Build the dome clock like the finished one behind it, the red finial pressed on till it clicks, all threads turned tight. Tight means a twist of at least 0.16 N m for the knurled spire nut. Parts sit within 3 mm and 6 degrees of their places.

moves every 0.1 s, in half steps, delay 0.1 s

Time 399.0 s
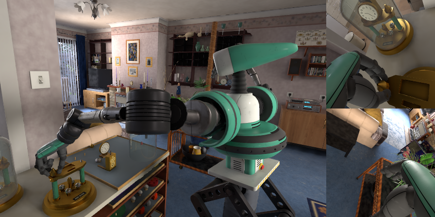C513 R598515567500600500431500573096t515488623i521606624m504606625r487607622l472604602e659537532 L407597390501600500599499510016t517468624i524439625m506437625r490460565l479461558e494528339

L496496499502584501500t498486496i499508498m500509497r500500497
L494494498502576501500r500500497l501500498
L494494498502576501500i499506498r500500497l500500498
L496496499502580501500m499507497r500500497l500500498
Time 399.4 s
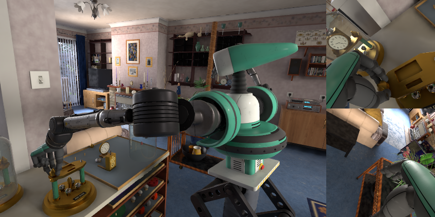C513 R598515567500600500431500573096t515488623i521606624m504606625r487607622l472604602e659537532 L407597389501600500587499451014t517469625i524441625m507439625r490460561l479461555e499527336

L498498499502582501500t498487496i499504499m499505498
L498498499502590501500t499494498i500502499m500502499r500499500
L496500499502600501500t500501500i500501500m501500500r500500502l500500501
L496500500504580501500t500502500i500499500m501499500
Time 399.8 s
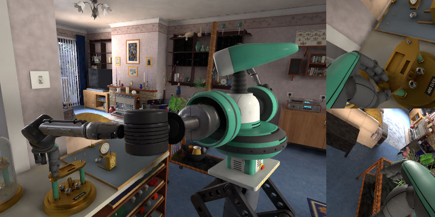C513 R598515567500600500431500573096t515488623i521606624m504606625r487607622l472604602e659537532 L407597389500600500541499409015t518469624i524440625m506438625r490460560l479461554e494537338

L497498501504538501500t499502500i500499500m500499500
Lt499501500i500498500m500497500
Lt499503500i500497500m500496500
Li499497500
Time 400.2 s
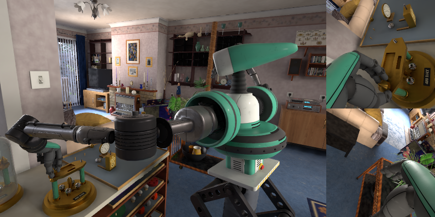C513 R598515567500600500431500573096t515488623i521606624m504606625r487607622l472604602e659537532 L407597389499600501516501401021t518472625i524438625m507436625r490460561l478461555e487542343

Lt499501500i500497500l501500501
L499500502498472499500t499499500i500498500r500500502l501500502
L499500502498426499500t498499500i500498500r500499503l501501502
L501496498500406500500r500499503l500500502e553458458
